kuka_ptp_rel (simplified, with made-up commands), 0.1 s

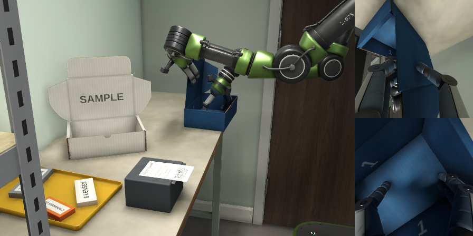R joints -22 12 91 9 -62 140, 594 -36 821, 22 -19 -96, -58 -81 3, 98, tips 0 -58 146, 12 57 147, -12 57 146. L joints 1 36 70 62 -82 151, 669 53 978, -24 -60 -77, 72 -64 27, 10, tips 0 12 143, 12 -20 147, -12 -9 143. Torso joints 616. Base. Camera 371 1319 1279, 25 -91 -33, -96 -27 0

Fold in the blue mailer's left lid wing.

R: GRIP(98.0)
L: PTP_REL {A1 0.01, A2 0.37, A3 0.63, A4 -0.76, A5 -1.63, A6 -2.51}
L: GRIP(13.5)
L: SET_thumb({thumb_x 0.0, thumb_y 1.6, thumb_z -0.1})
L: SET_index({index_x 0.0, index_y -1.5, index_z -0.2})
L: SET_middle({middle_x 0.0, middle_y -1.7, middle_z 0.3})
